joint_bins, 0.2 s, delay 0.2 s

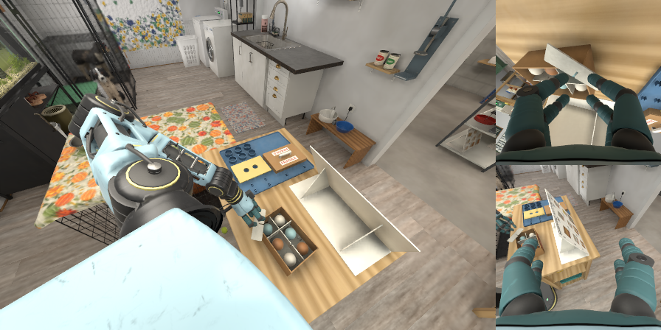R joints 12 41 22 113 -87 90 -127, 476 -286 392, 47 74 -49, 84 -54 -2, 112, tips 19 -66 131, 19 66 131, -19 66 131, -19 -66 131. L joints 69 100 -121 139 47 -24 -55, 287 246 118, 34 -41 -85, 35 89 -29, 26, tips 19 21 131, 19 -22 131, -19 -22 131, -19 21 131. Torso joints 849. Base. Head 52 49. Camera 100 61 706, 41 52 -75, 78 -62 0

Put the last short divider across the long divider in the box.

128 128 128 128 128 128 128 255 128 128 128 128 128 128 128 128 128 128 128 128 85 125 156 119 147 165 122 40 128 126 128 128 129 128 128 130 128 128 127 128 128 128 128 128 128 128
